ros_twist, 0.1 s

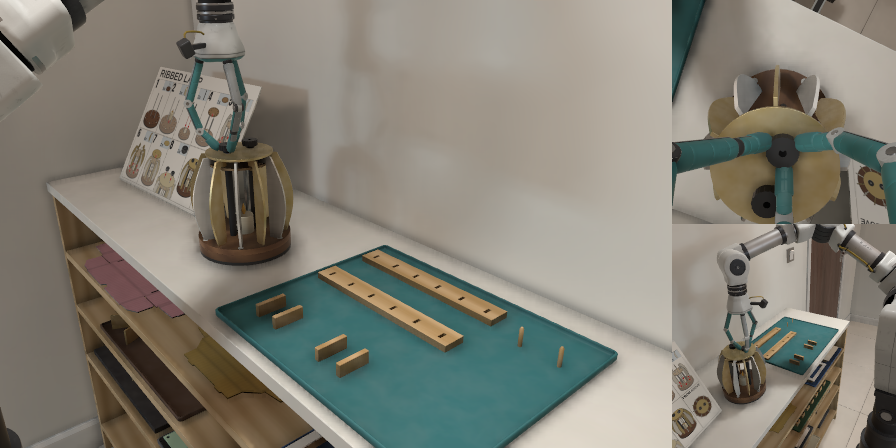R 490 151 206, 0 0 -100, 4 100 0, 20, tips 0 -18 198, 14 8 199, -14 8 199. Base. Camera 59 -779 478, 54 75 -39, 81 -58 -1

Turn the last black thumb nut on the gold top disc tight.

twist: {linear: {x: 0.000, y: 0.000, z: 0.000}, angular: {x: -0.01, y: 0.00, z: -0.06}}
gripper: {position: 0.005}
thumb: {thumb_x: 0.000, thumb_y: -0.010, thumb_z: 0.008}
index: {index_x: 0.019, index_y: 0.008, index_z: 0.019}
middle: {middle_x: -0.015, middle_y: 0.004, middle_z: 0.010}
cmd_vel: {linear: {x: 0.000, y: 0.000}, angular: {z: 0.00}}
